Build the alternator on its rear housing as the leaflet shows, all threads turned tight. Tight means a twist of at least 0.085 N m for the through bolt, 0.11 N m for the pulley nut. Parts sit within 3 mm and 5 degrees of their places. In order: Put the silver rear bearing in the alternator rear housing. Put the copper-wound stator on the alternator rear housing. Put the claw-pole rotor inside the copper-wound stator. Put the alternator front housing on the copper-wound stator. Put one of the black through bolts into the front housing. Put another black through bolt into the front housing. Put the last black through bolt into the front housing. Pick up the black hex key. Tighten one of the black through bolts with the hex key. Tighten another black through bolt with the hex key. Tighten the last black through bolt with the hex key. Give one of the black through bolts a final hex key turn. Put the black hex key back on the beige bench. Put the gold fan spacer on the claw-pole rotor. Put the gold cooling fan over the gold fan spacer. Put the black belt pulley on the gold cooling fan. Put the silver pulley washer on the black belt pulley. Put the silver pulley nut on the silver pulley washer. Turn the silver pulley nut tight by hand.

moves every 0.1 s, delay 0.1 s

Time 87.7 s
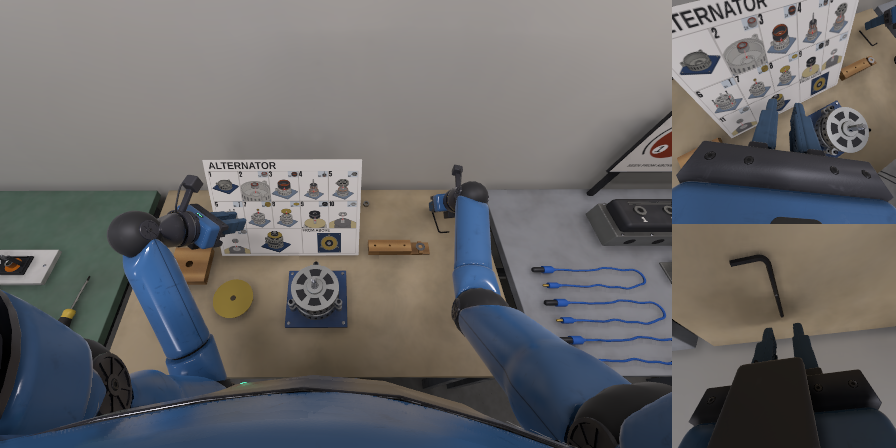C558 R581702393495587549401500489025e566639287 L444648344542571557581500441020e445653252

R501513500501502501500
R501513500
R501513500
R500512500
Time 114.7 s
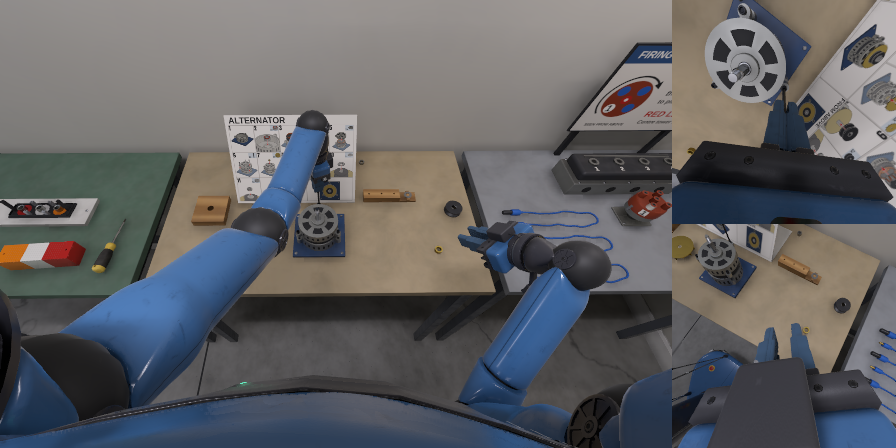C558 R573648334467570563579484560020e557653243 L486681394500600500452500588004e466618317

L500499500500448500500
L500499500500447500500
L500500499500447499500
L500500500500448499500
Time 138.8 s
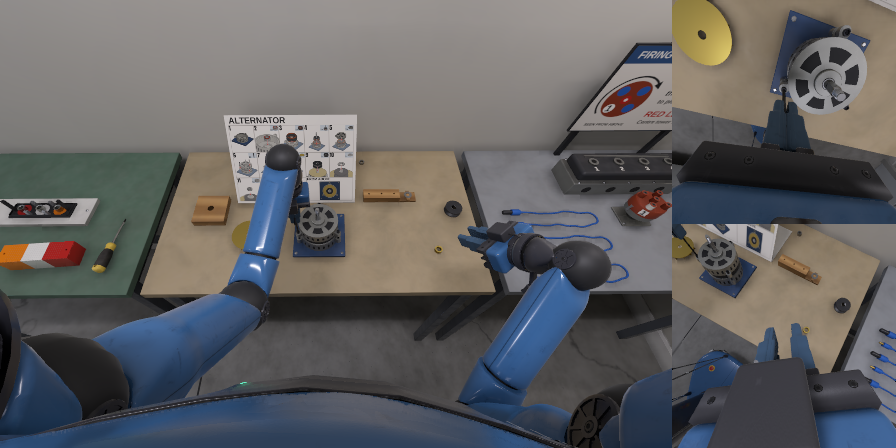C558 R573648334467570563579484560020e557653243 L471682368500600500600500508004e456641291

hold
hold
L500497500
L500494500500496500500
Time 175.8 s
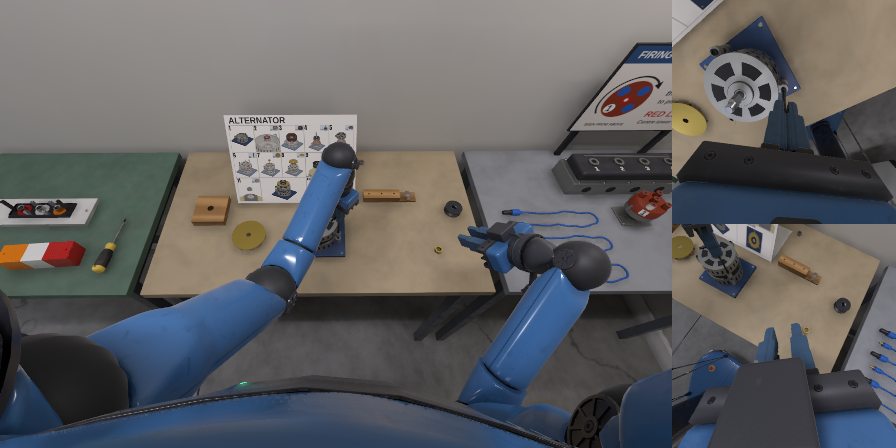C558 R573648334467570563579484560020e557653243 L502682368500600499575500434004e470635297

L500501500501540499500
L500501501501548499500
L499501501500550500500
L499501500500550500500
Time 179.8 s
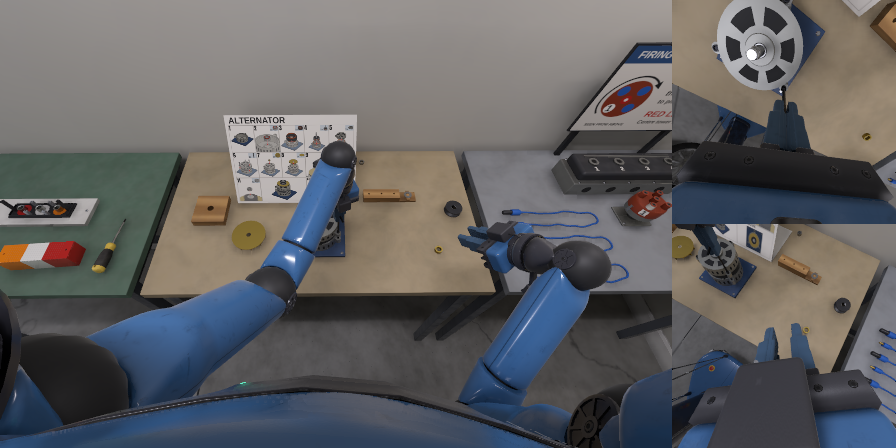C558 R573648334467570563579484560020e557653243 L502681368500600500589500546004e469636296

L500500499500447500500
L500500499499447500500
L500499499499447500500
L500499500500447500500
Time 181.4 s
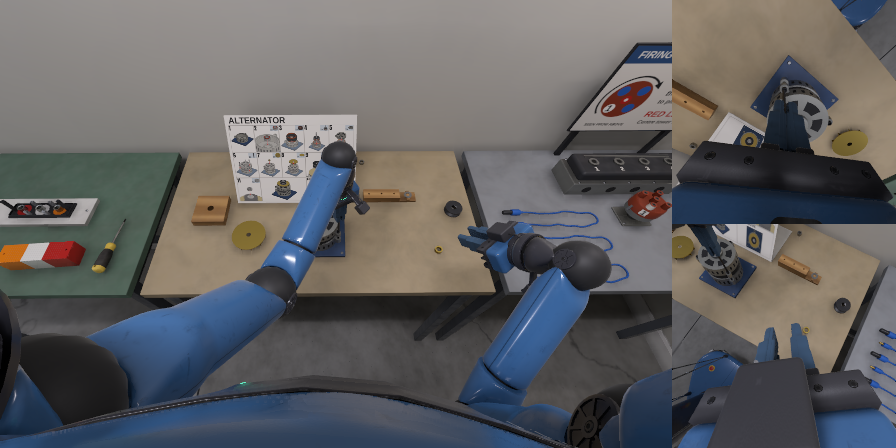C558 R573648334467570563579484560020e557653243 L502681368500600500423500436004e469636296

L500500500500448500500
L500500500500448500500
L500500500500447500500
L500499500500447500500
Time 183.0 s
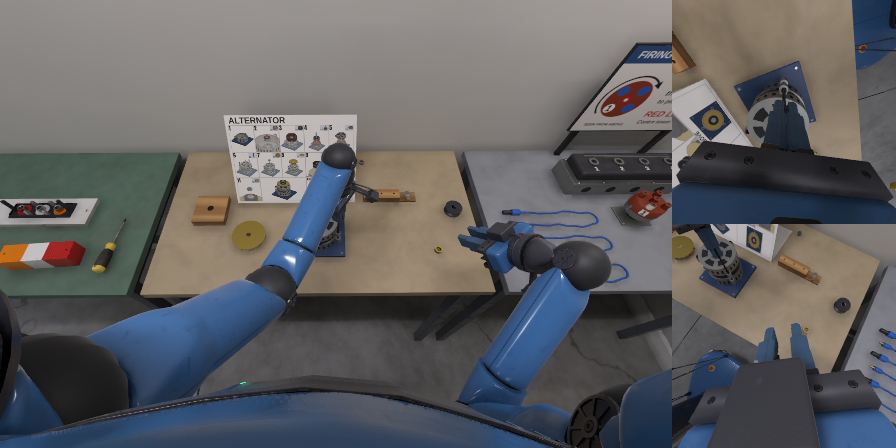C558 R573648334467570563579484560020e557653243 L502682368500600499441500419004e469636297

L500502498501554500500
L500502498500553500500
L501502499499553500500
L501502499499553500500
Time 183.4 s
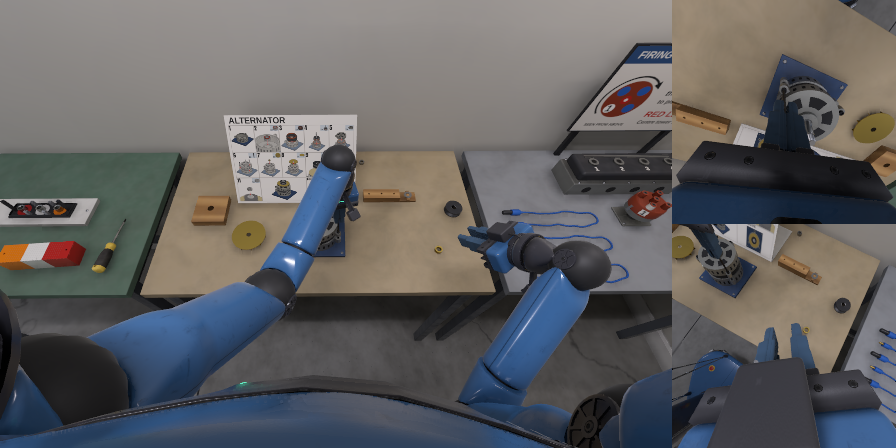C558 R573648334467570563579484560020e557653243 L502682368500600501400500498004e469636296

L502502499499553500500
L502502500500554500500
L501502500500554499500
L501502501499553499500
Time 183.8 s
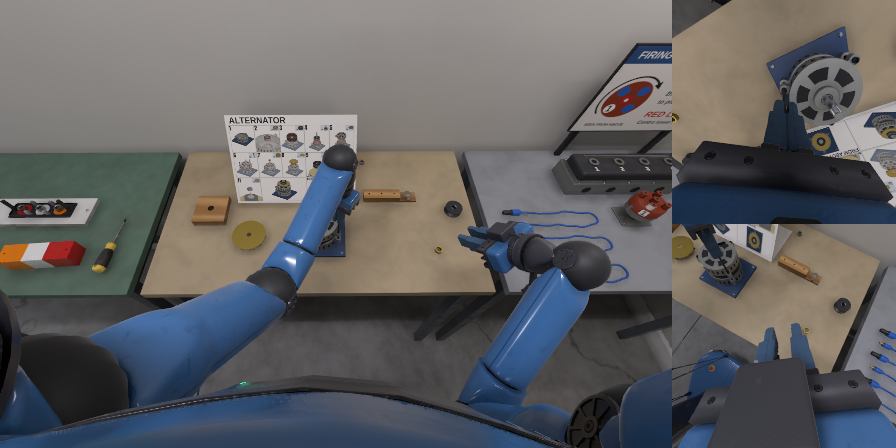C558 R573648334467570563579484560020e557653243 L502682368500600500430500571004e470636296

L501502501499553499500
L500502501500554499500
L500502500500554499500
L500502500500553499500
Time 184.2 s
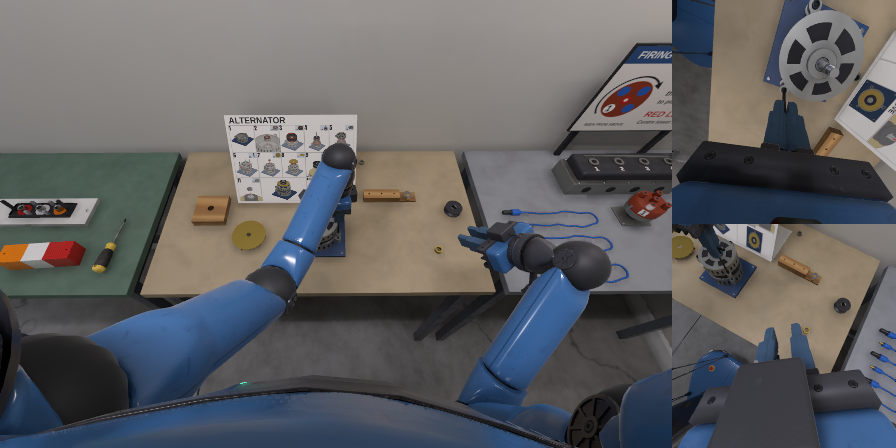C558 R573648334467570563579484560020e557653243 L502682368500600500494500600004e469636297

L500502499500553499500
L500502499500553500500
L501502500500553500500
L501502500500554500500
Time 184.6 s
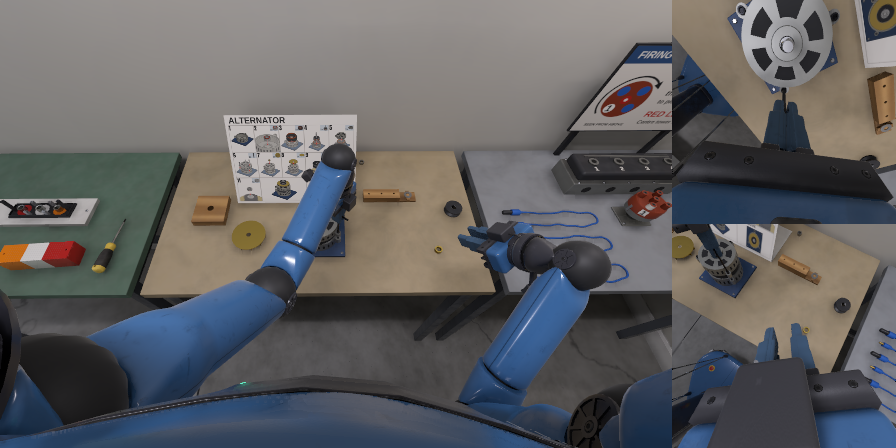C558 R573648334467570563579484560020e557653243 L502682368500600500568500573004e469636296

L500502500500554499500
L500502500500553499500
L500502500500549500500
L501502500500531500500
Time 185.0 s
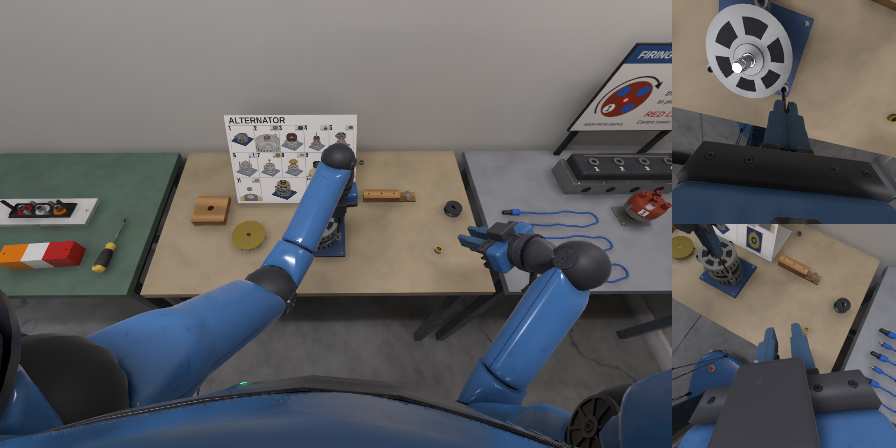C558 R573648334467570563579484560020e557653243 L502682368500600500600500502004e469636297

L500502500500511500500
hold
hold
L500497500
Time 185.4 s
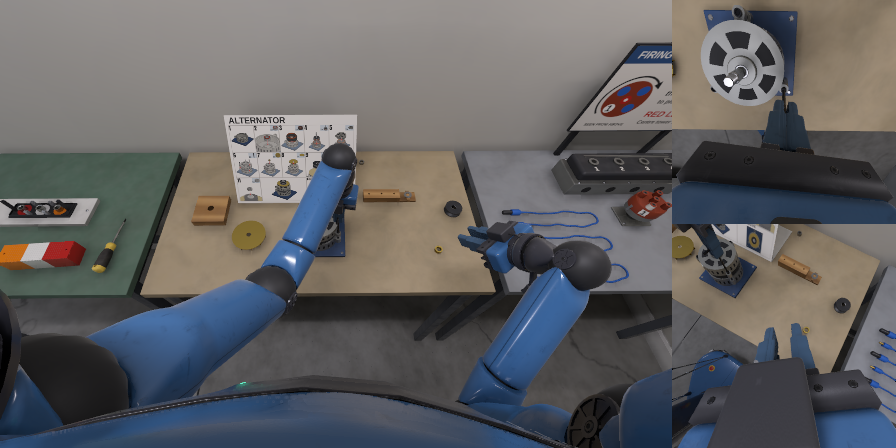C558 R573648334467570563579484560020e557653243 L502682368500600500599500484004e469636297

L500494500500496500500
L500495500500478500500
L500498500500458500500
L500499499500449500500
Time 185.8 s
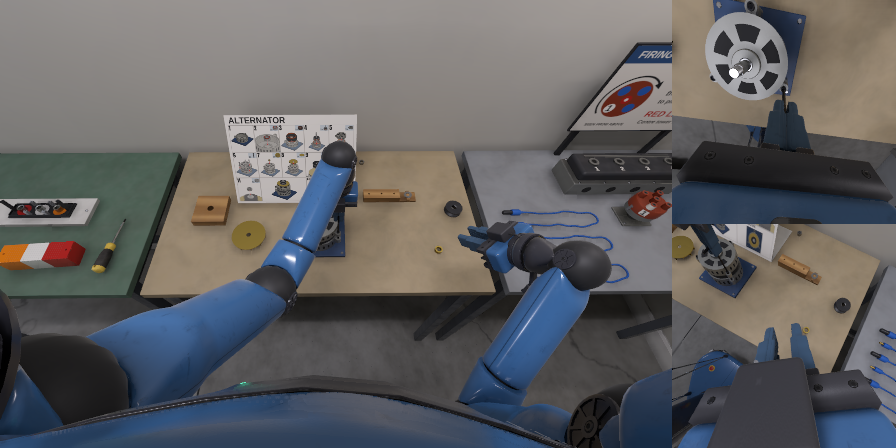C558 R573648334467570563579484560020e557653243 L502681368500600500600500508004e469635296

L500499499500447500500
L499500499500447500500
L499500500500448500500
L500500500500448500500
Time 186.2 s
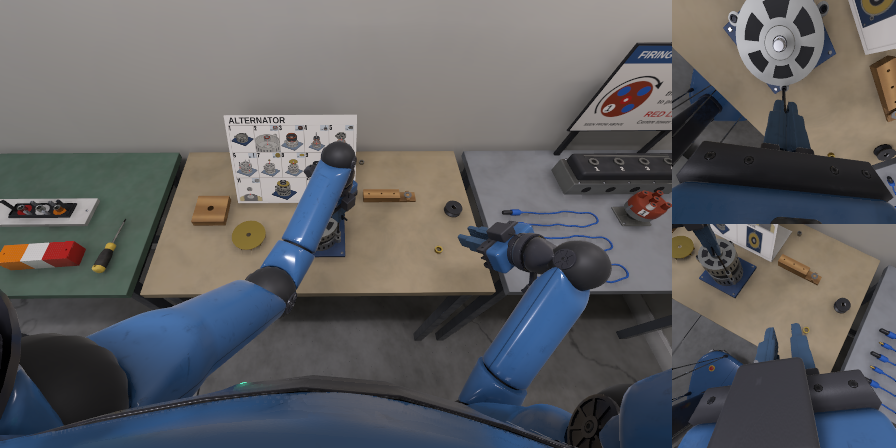C558 R573648334467570563579484560020e557653243 L502681368500600500563500578004e469636296

L501499500500447500500
L500499499500447500500
L500499499500447500500
L500500499499447500500
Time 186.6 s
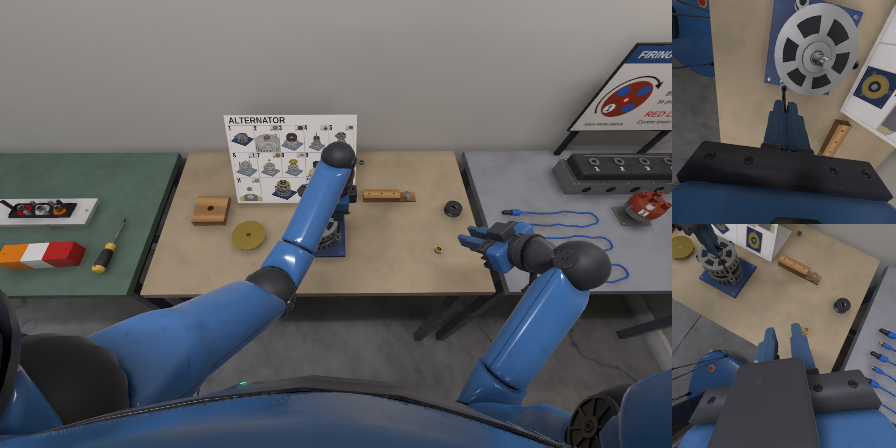C558 R573648334467570563579484560020e557653243 L502681368500600500487500599004e469636296

L500500500499448500500
L500500500500448500500
L500500500500447500500
L501500499500447500500
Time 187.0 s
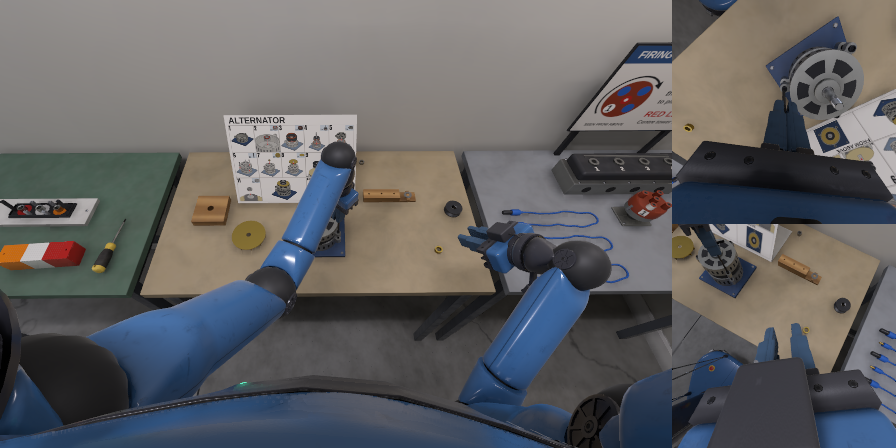C558 R573648334467570563579484560020e557653243 L502681368500600500419500559004e469636296

L501499500500447500500
L500499500500448500500
L500499500500448500500
L500500500500447500500
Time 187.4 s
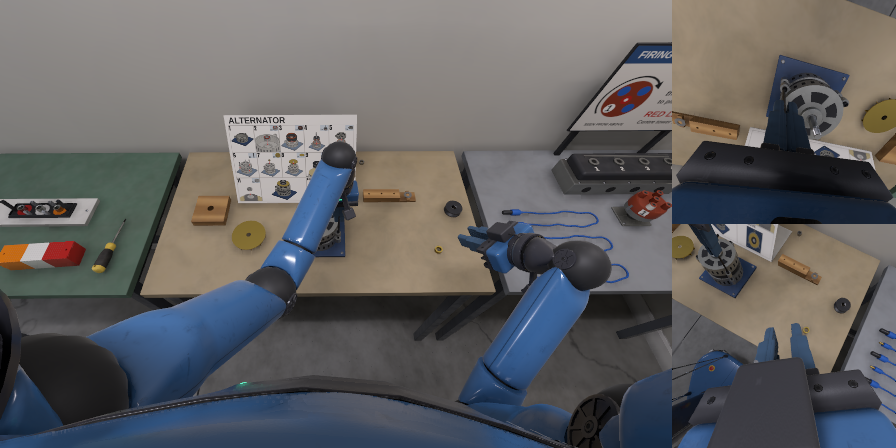C558 R573648334467570563579484560020e557653243 L502681368500600500402500482004e469636296

L500500500500447500500
L500500500500447500500
L500500500500447500500
L500499500500447500500
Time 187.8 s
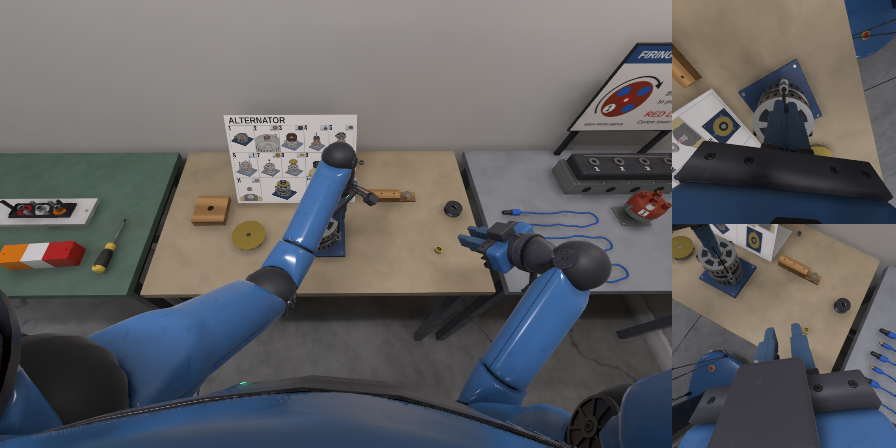C558 R573648334467570563579484560020e557653243 L502681368500600500446500416004e469636296

L500499500500448500500
L500500500500448500500
L500500500500451500500
L500501500500470500500
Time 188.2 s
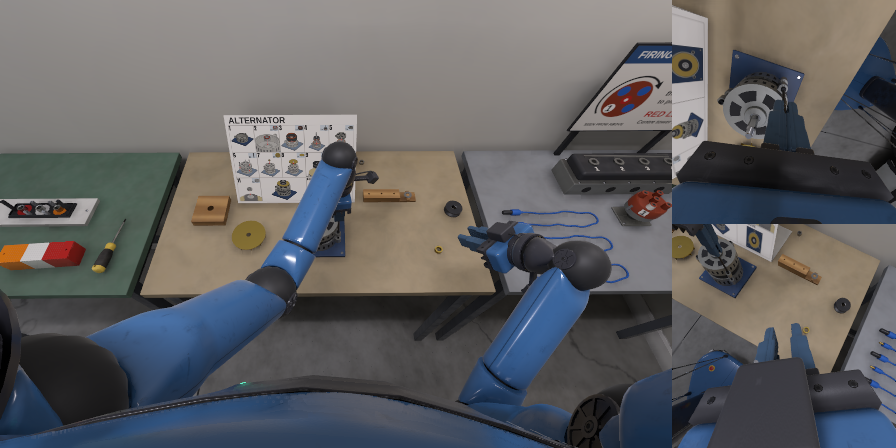C558 R573648334467570563579484560020e557653243 L502681368500600500523500403004e469636296

L500503500500490500500
L500505500
L500505500500503500500
L500503500500522500500
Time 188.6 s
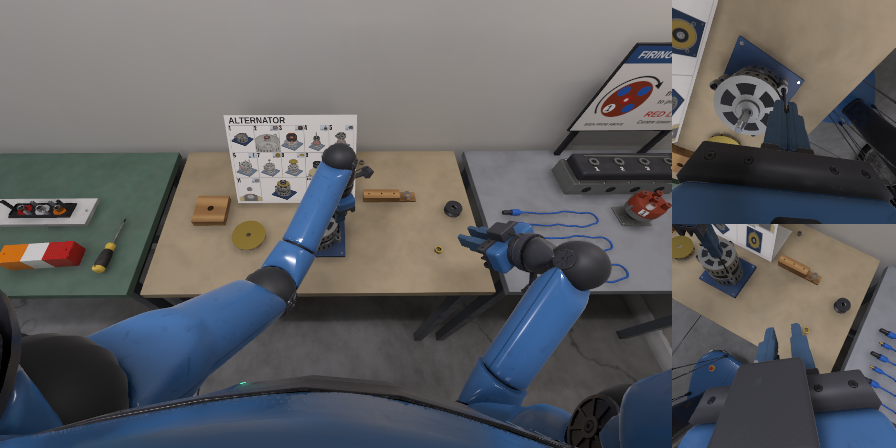C558 R573648334467570563579484560020e557653243 L502682368500600500539500408004e469636296

L500503500500543500500
L499503501500552500500
L498503500500553500500
L498503499500554500500
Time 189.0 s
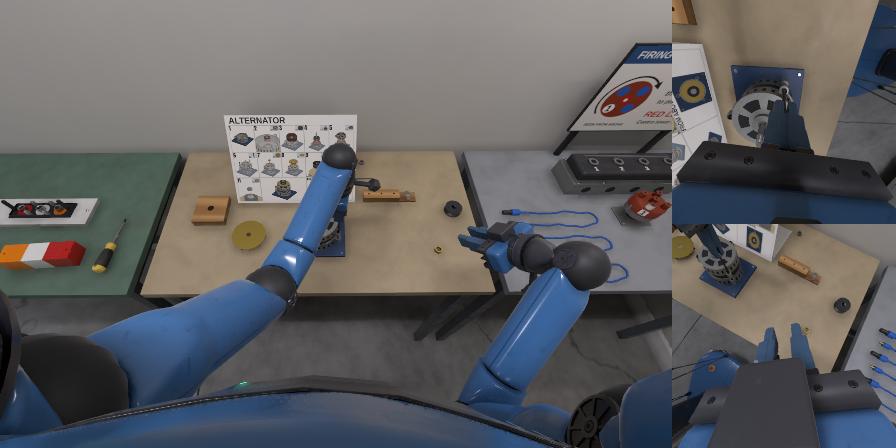C558 R573648334467570563579484560020e557653243 L502682369500600500478500403004e469635297

L498503499500554500500
L499503498500553500500
L500503498500553500500
L501503497499554501500
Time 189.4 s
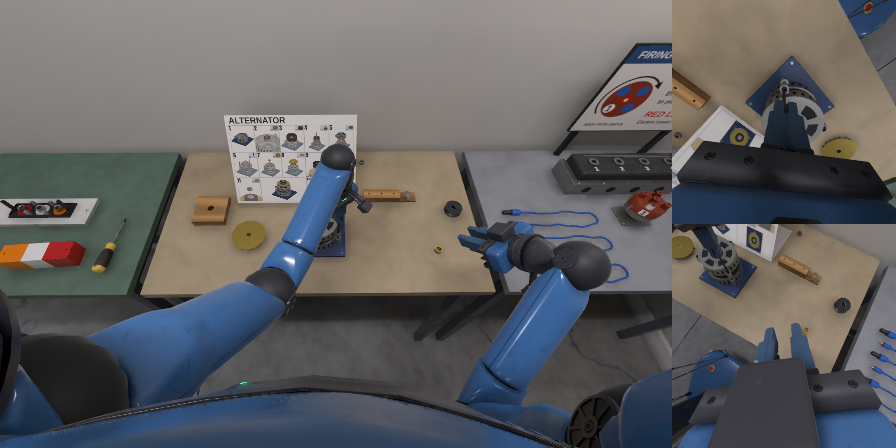C558 R573648334467570563579484560020e557653243 L502682368501600501414501449004e469636296

L501503497499554501500
L501502499499554500500
L502502499499554499500
L502502499499553499500
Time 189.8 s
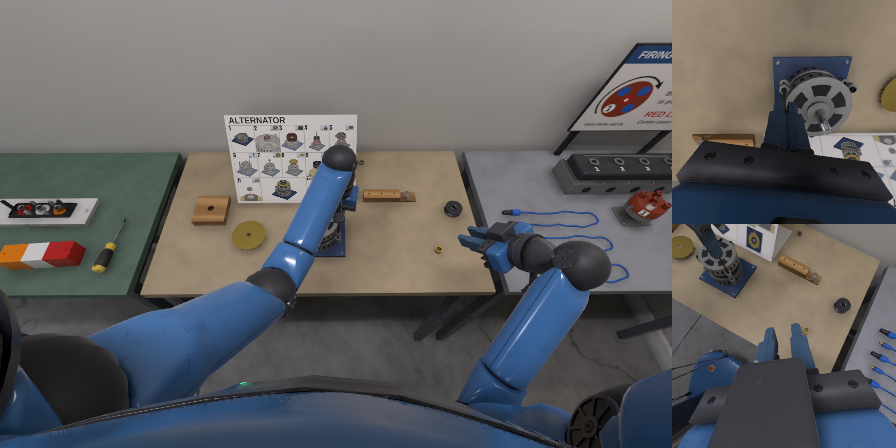C558 R573648334467570563579484560020e557653243 L502682368500600500404500528004e469636296

L502502500499553499500
L501502501500554499500
L501502501500554499500
L500501501500554499500
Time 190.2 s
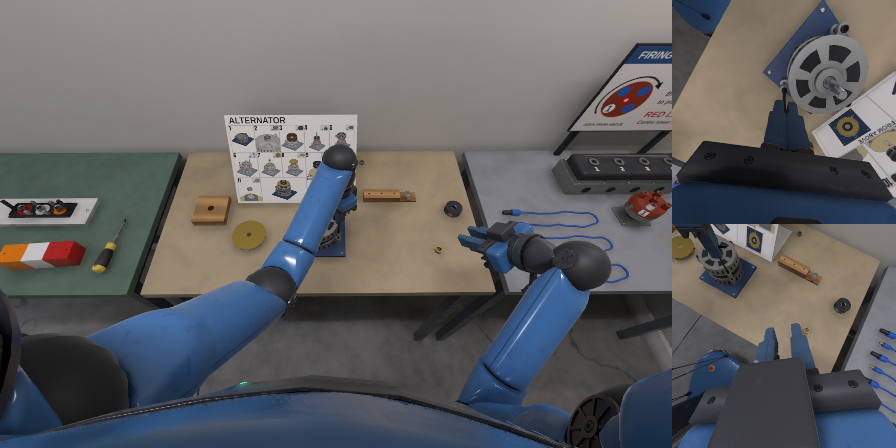C558 R573648334467570563579484560020e557653243 L502683368500600500454500589004e470636296

L500500500500554499500
L500500500500553499500
L500500500500552500500
L500500500501553500500
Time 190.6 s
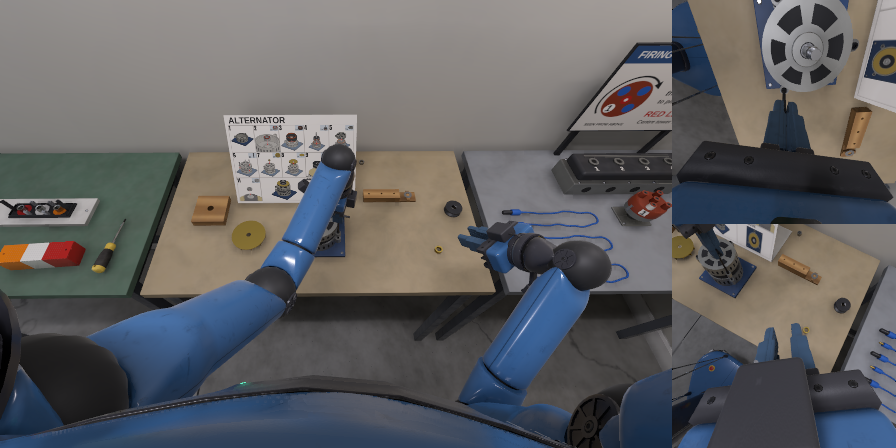C558 R573648334467570563579484560020e557653243 L502683368500600499534501594004e469636296

L500500500501553499500
L501500500500552500500
L501500500500552500500
L501500500500553499500
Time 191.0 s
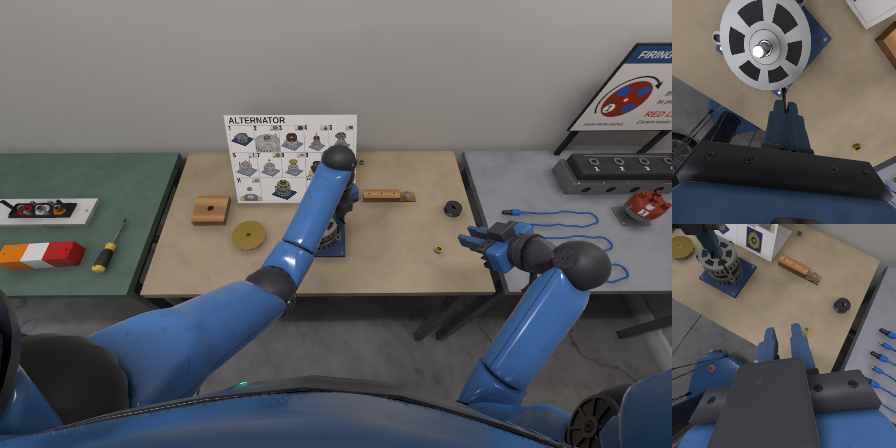C558 R573648334467570563579484560020e557653243 L502683368500600500591500540004e469636296

L500500500500549499500
L500500500500530500500
L500500500500510500500
hold
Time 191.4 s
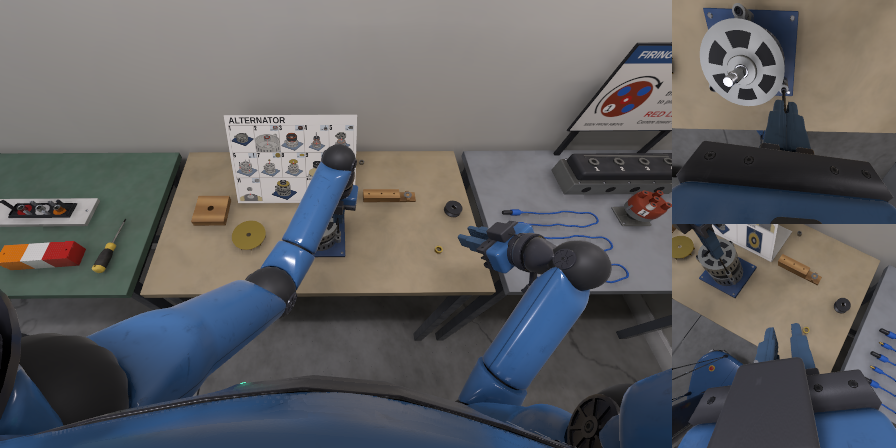C558 R573648334467570563579484560020e557653243 L502683368500600500599500484004e469636296

hold
L500496500
L500492500500497500500
L500494500500478500500
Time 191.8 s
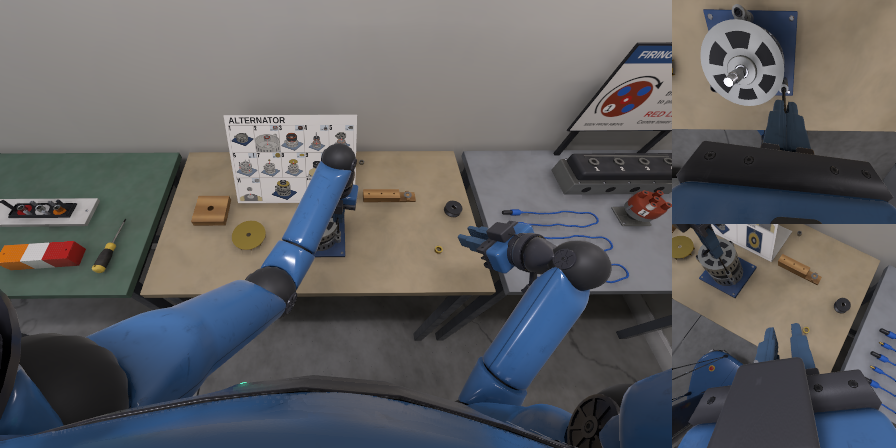C558 R573648334467570563579484560020e557653243 L502682368500600500599500485004e469636296

L500498499500457500500
L500499499500449500500
L500500500500448500500
L500500500500447500500
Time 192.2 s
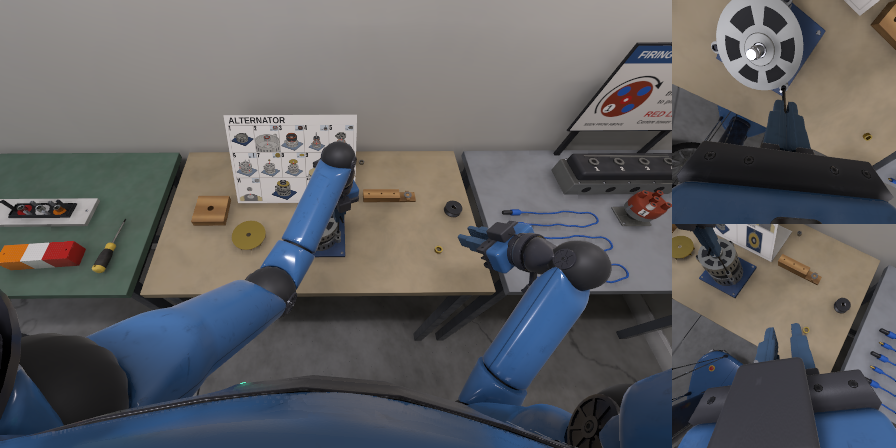C558 R573648334467570563579484560020e557653243 L502681368500600500589500546004e469636296

L500500499500447500500
L500499499500448500500
L500499500500448500500
L500500500499447500500
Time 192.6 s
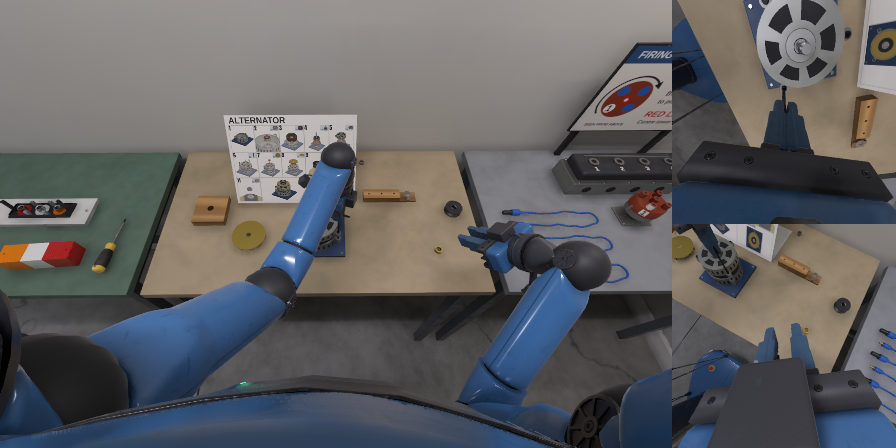C558 R573648334467570563579484560020e557653243 L502681368501600500528500596004e469636296

L500500499499447500500
L500499499500447500500
L500500500500448501500
L500500500500448500500
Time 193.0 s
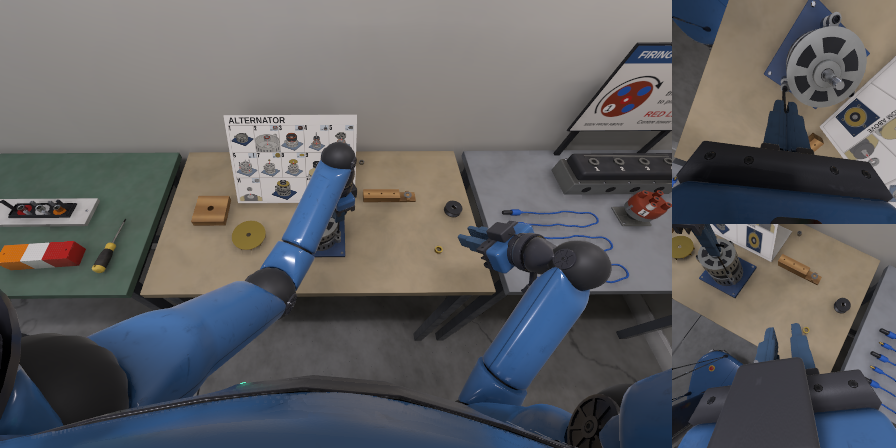C558 R573648334467570563579484560020e557653243 L502681368500600500449500586004e469636296

L500499500500447500500
L500499499500447500500
L501500500500447500500
L500500500500447500500
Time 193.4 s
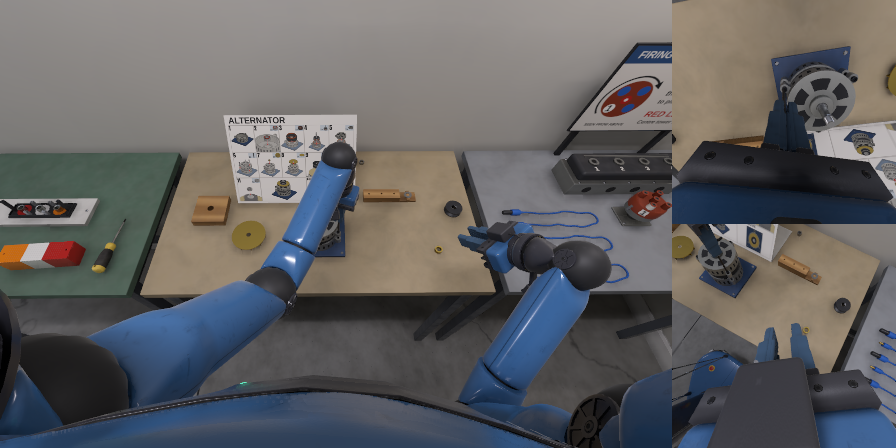C558 R573648334467570563579484560020e557653243 L502681368500600500402500522004e469636296

L500499500500447500500
L500500500500448500500
L500500500500448500500
L500499500500447500500
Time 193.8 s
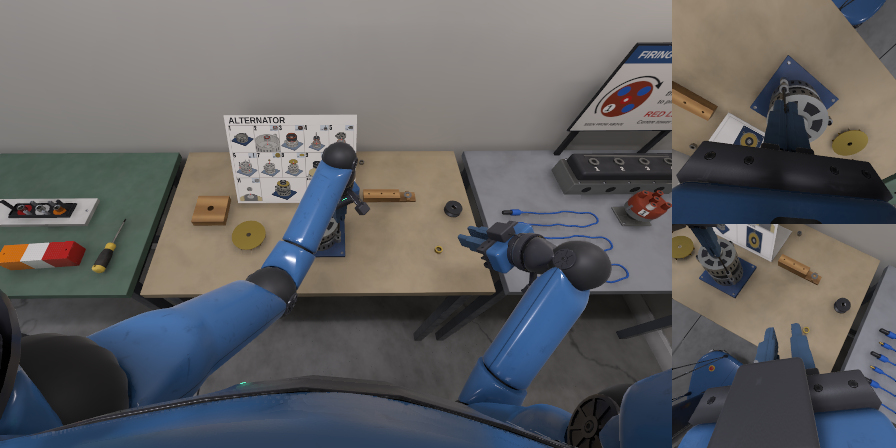C558 R573648334467570563579484560020e557653243 L502681368500600500417500444004e469636296

L500499500500447500500
L500500500500447500500
L500500500500447500500
L500500500500447500500
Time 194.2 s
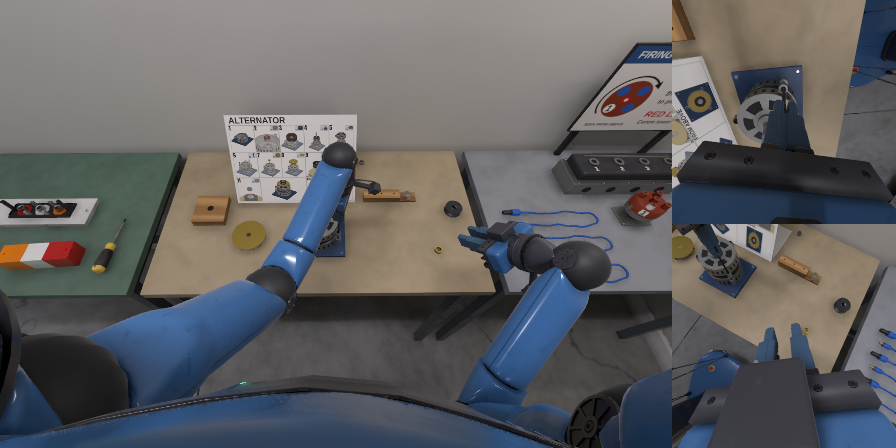C558 R573648334467570563579484560020e557653243 L502681368500600500484500401004e470636296

L500500500500451500500
L500501500500470500500
L500503500
L500505500
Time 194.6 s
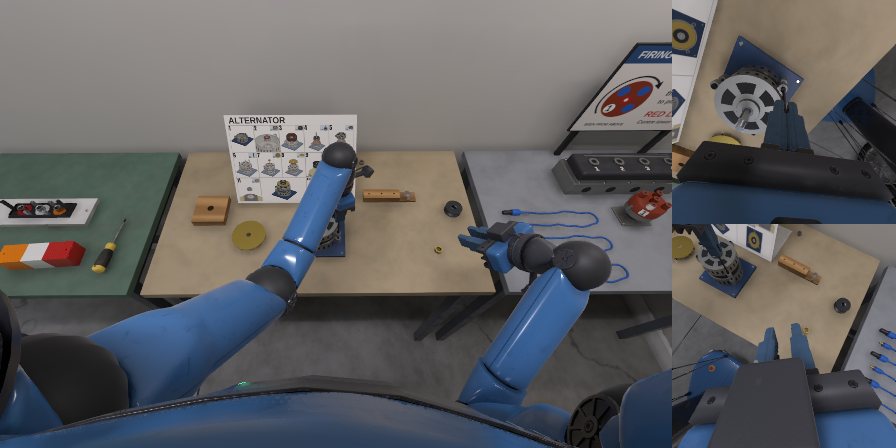C558 R573648334467570563579484560020e557653243 L502681368500600500540500408004e469636296

L500505500500504500500
L500503500500522500500
L500503500500542500500
L499503500500552500500
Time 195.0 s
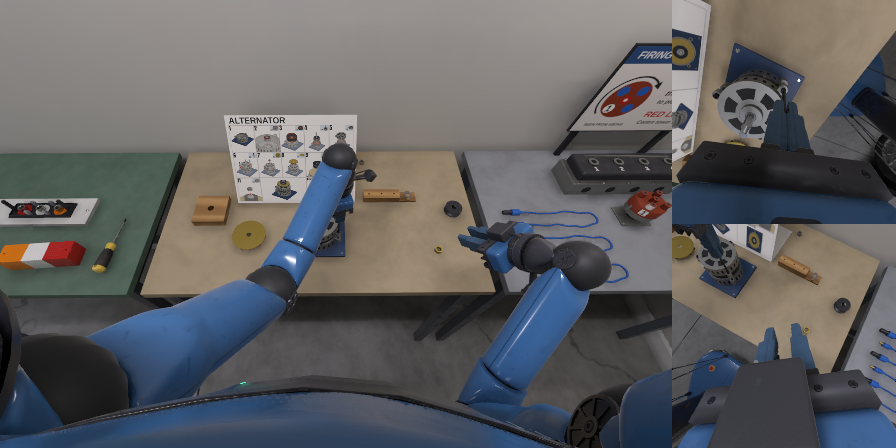C558 R573648334467570563579484560020e557653243 L502682369500600500518500402004e470636297

L499503500500554500500
L499503500500553500500
L499503499500553500500
L499503499501554500500
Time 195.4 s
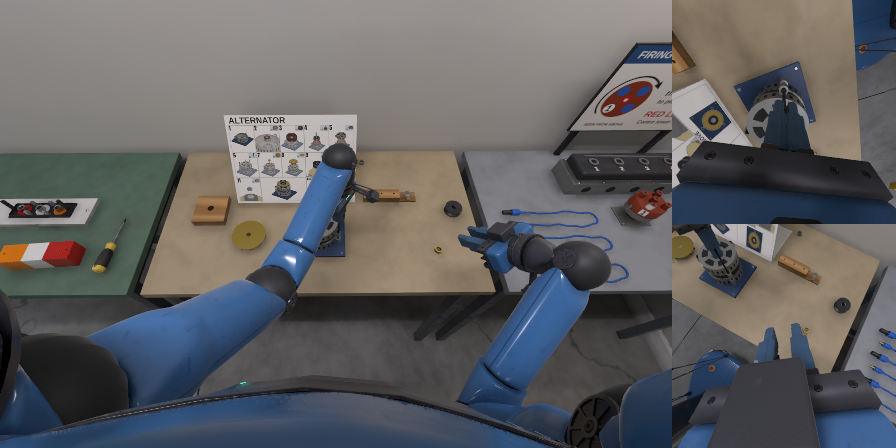C558 R573648334467570563579484560020e557653243 L502682368500600500433500426004e469636297

L499503498500554500500
L500502498499554500500
L501502498499554500500
L502502498499554500500
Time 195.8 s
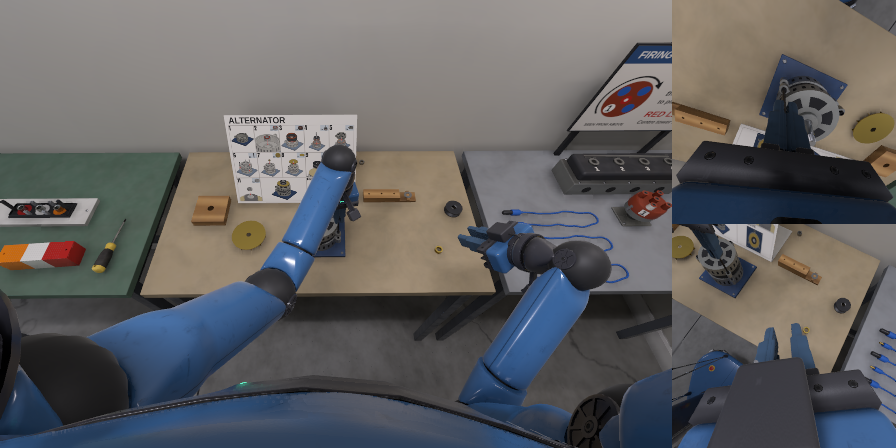C558 R573648334467570563579484560020e557653243 L502683368500600501401500488004e469636296

L502502498499554500500
L501502499499553499500
L501502500499554499500
L501502501499554500500
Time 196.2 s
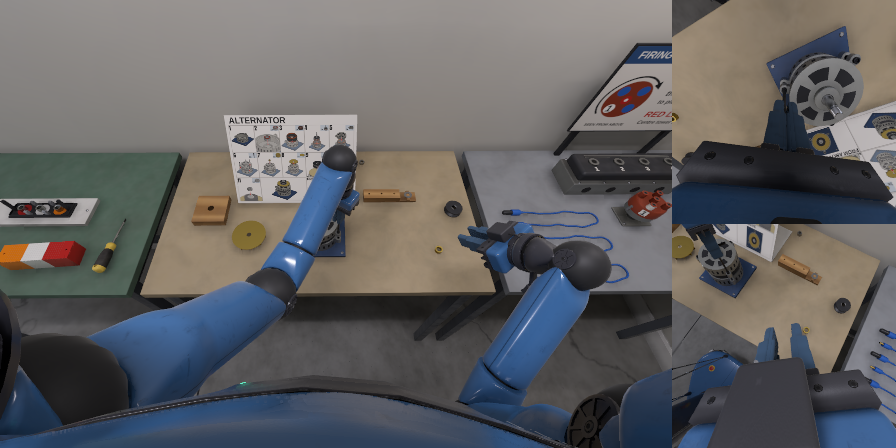C558 R573648334467570563579484560020e557653243 L502683368500600500430500571004e469636296

L500502501500554500500
L500502500500554499500
L500502500500553499500
L500502500500553499500
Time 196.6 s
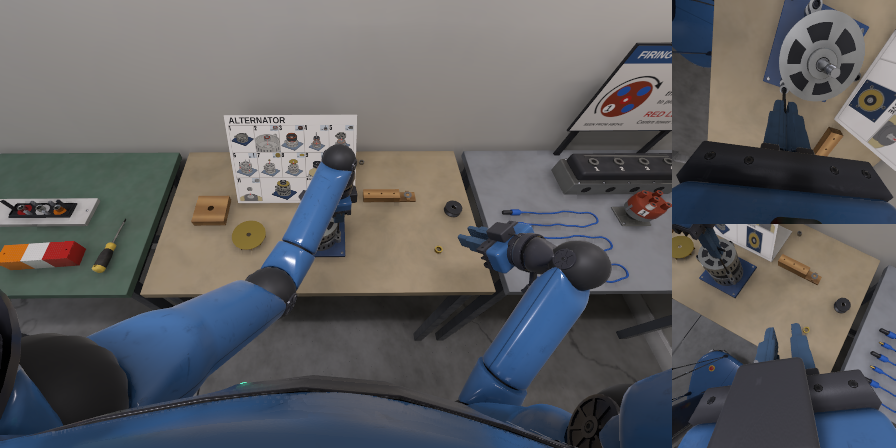C558 R573648334467570563579484560020e557653243 L502683368500600500493500600004e469636296

L500502500500554500500
L500502500500554500500
L500502500500554500500
L500502500500553500500
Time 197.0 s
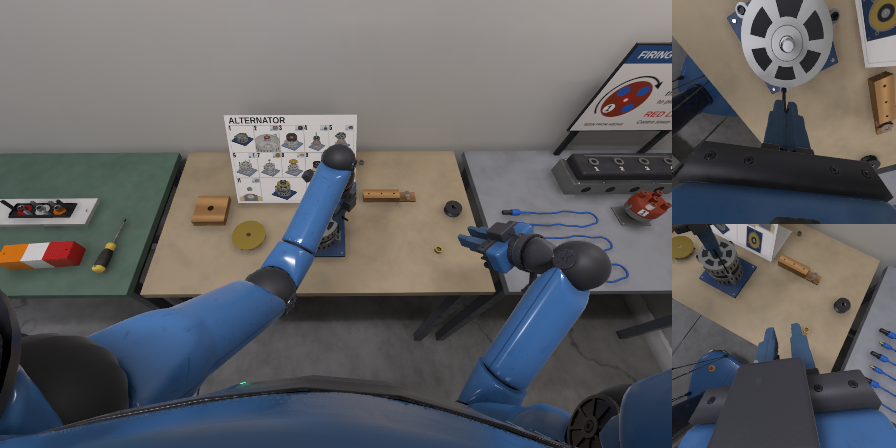C558 R573648334467570563579484560020e557653243 L502683368500600500568500573004e469636296

L501502500500553500500
L501502500500554500500
L500502500500550499500
L500502500500531499500
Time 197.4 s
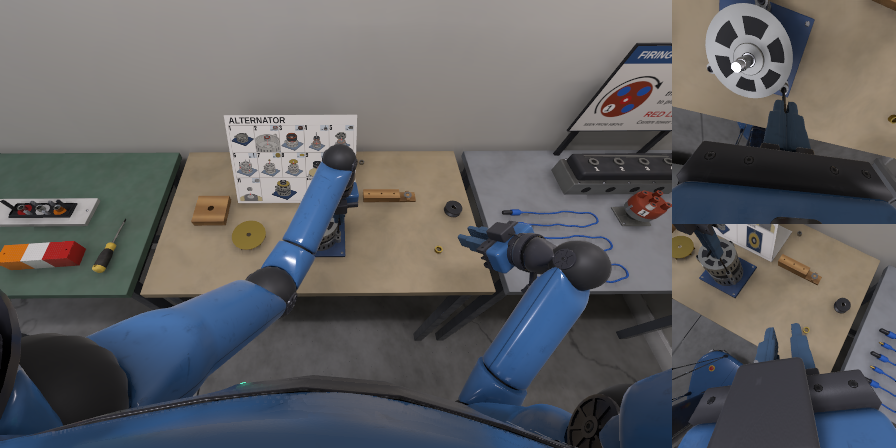C558 R573648334467570563579484560020e557653243 L502683368500600500600500502004e470636297

L500502500500511500500
L501502500500503500500
hold
L500501500
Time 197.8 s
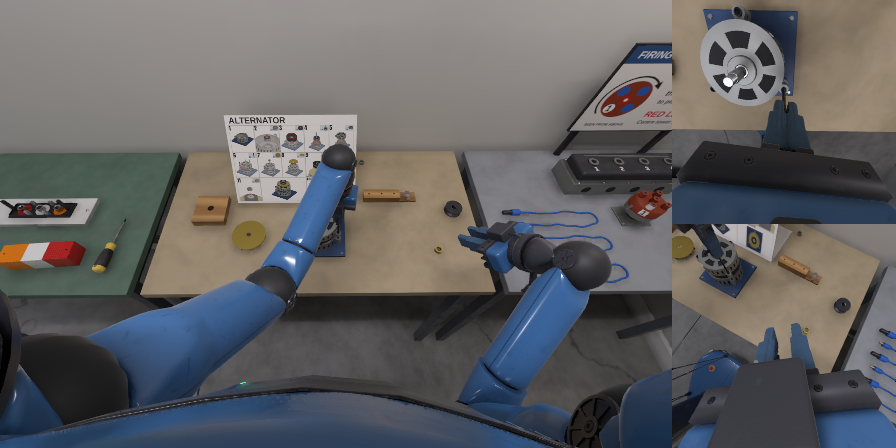C558 R573648334467570563579484560020e557653243 L502683368500600500599500484004e469636297

L500498500
L500494500500497500500
L500494500500478500500
L500497499500457500500
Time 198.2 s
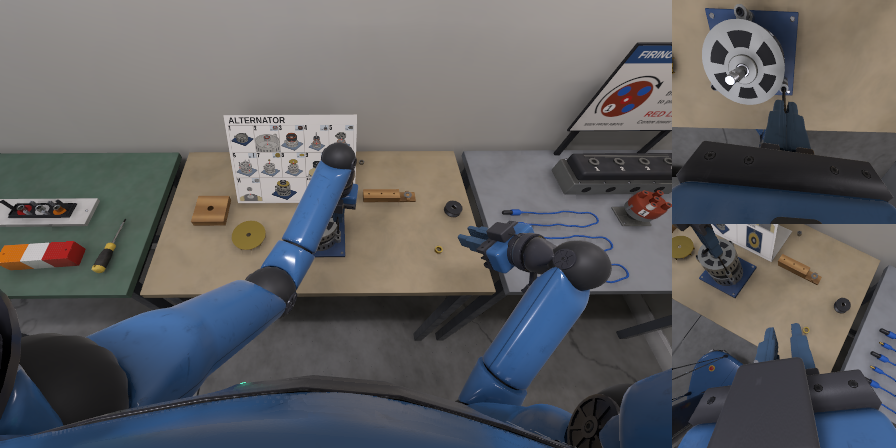C558 R573648334467570563579484560020e557653243 L502681368500600500600500499004e469636296

L500499499500449500500
L500500500500448500500
L500500500500447500500
L500500500500447500500
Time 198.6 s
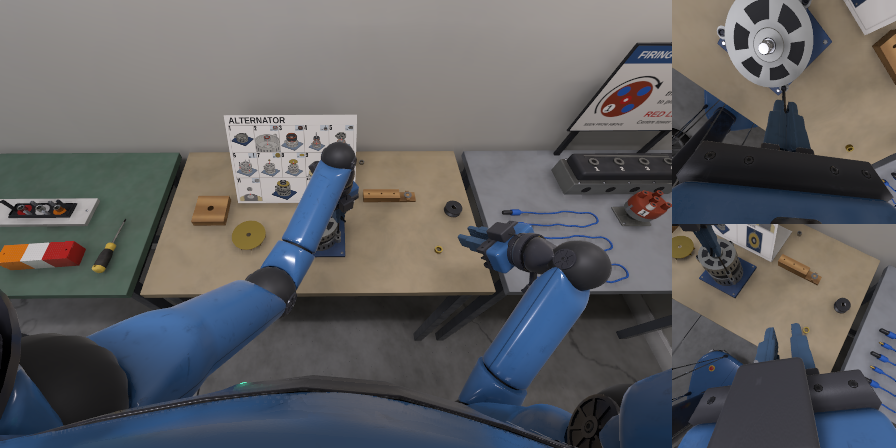C558 R573648334467570563579484560020e557653243 L502681368500600500577500563004e469636296

L500500499500448500500
L500499499499448500500
L500499499499447500500
L500500500500447500500
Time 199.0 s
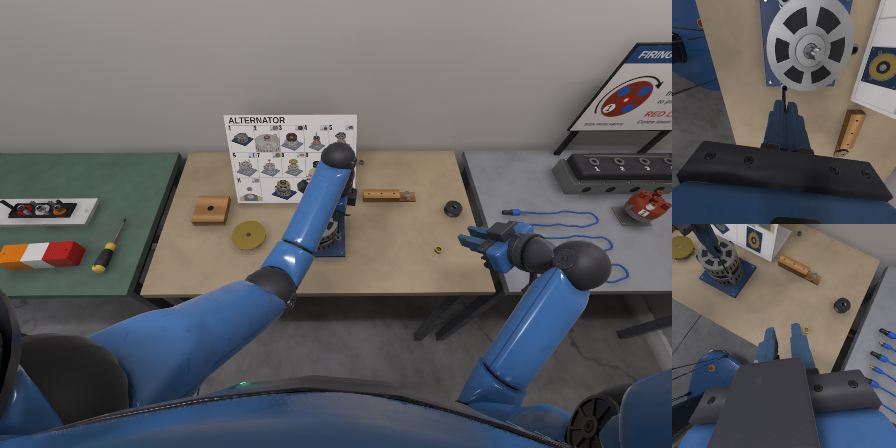C558 R573648334467570563579484560020e557653243 L502681368500600500497500600004e469636296

L500500500500447500500
L500499500500447500500
L500499499500448500500
L500500499499448500500
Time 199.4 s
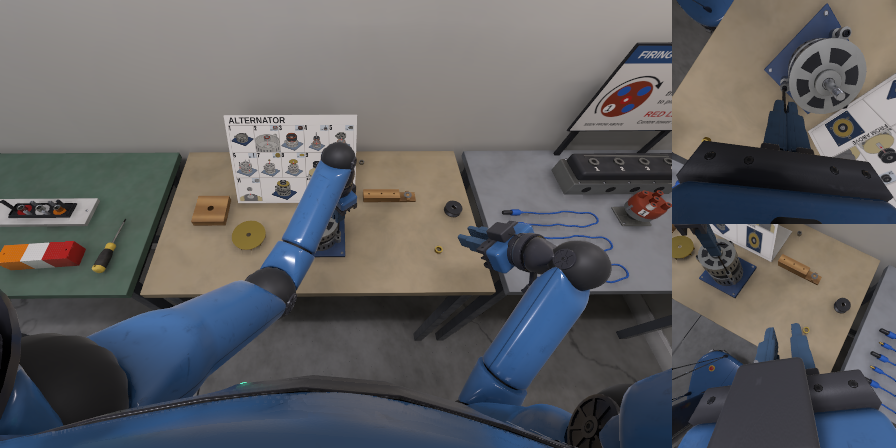C558 R573648334467570563579484560020e557653243 L502681368500600500426500567004e469636296

L500500500499447500500
L500500500500447500500
L501500500500448500500
L501500500500448500500
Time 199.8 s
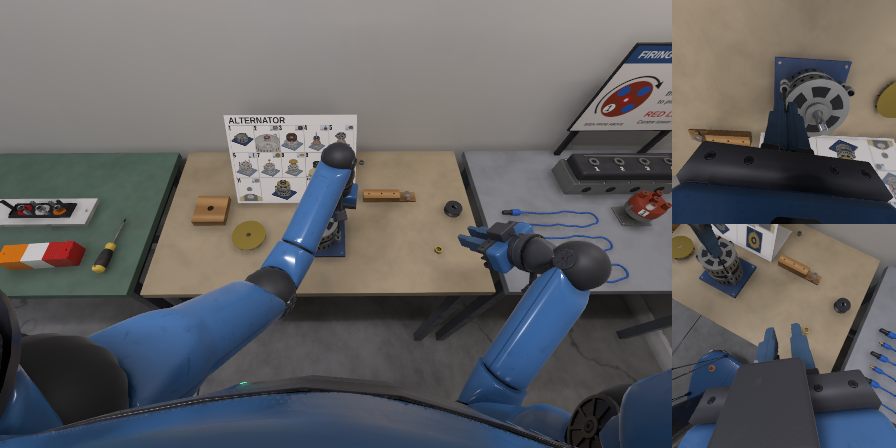C558 R573648334467570563579484560020e557653243 L502681368500600500400500502004e469636296

L500499500500447500500
L500499500500447500500
L500500500500447500500
L500500500500447500500
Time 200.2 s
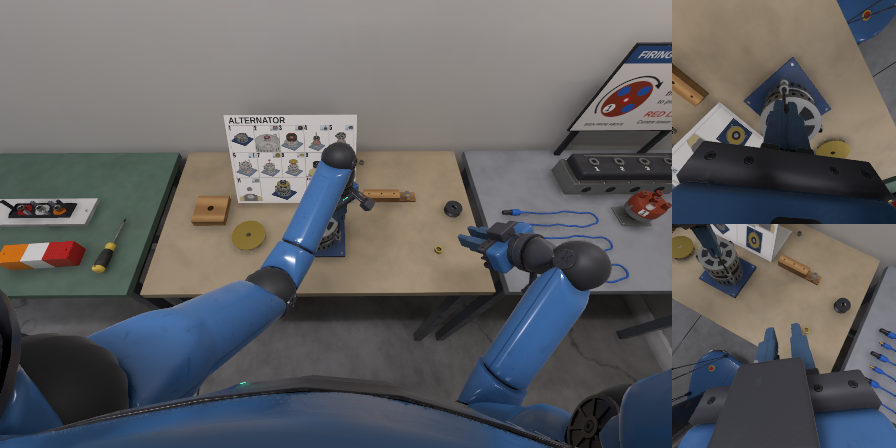C558 R573648334467570563579484560020e557653243 L502681368500600500430500429004e469636296

L500500500500447500500
L500499500500448500500
L500499500500448500500
L500500500500451500500
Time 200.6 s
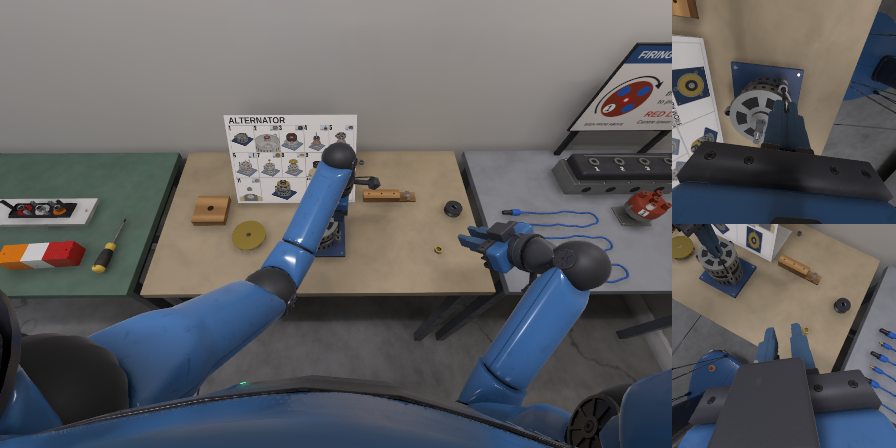C558 R573648334467570563579484560020e557653243 L502681368500600500514500401004e469636296

L500502500500469500500
L500503500
L499504500
L499504500500503500500
